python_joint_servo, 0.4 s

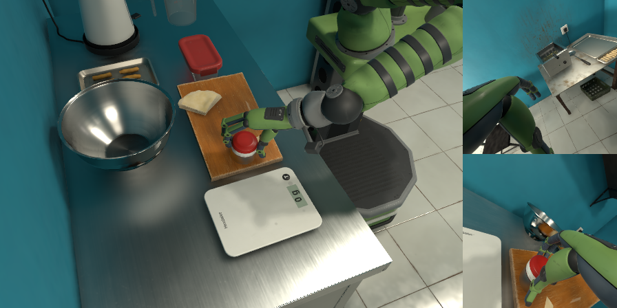R joints -21 65 -89 115 -9 30 89, 338 -680 57, -28 -22 -93, -49 -81 34, 69, tips 15 -1 145, 23 83 144, 6 84 143. L joints -51 25 -13 98 -45 46 62, 578 -46 284, 0 0 -100, -100 0 0, 118, tips 15 27 141, 23 -110 144, 6 -110 144. Torso joints 495. Camera 864 -924 722, -60 23 -77, 35 93 1
right.servo_j([-0.362, 1.134, -1.550, 2.005, -0.158, 0.526, 1.555])
right.gripper.move(0.069)
right.move_thumb(0.015, -0.001, 0.145)
right.move_index(0.023, 0.083, 0.144)
right.move_middle(0.006, 0.084, 0.143)
left.servo_j([-0.886, 0.442, -0.235, 1.714, -0.785, 0.811, 1.074])
left.gripper.move(0.118)
left.move_thumb(0.015, 0.027, 0.141)
left.move_index(0.023, -0.110, 0.144)
left.move_middle(0.006, -0.110, 0.144)
torso.move(0.495)

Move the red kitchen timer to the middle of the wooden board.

right.servo_j([-0.378, 1.121, -1.565, 2.022, -0.153, 0.506, 1.561])
right.gripper.move(0.053)
right.move_thumb(0.015, 0.014, 0.148)
right.move_index(0.022, 0.072, 0.142)
right.move_middle(0.006, 0.077, 0.142)
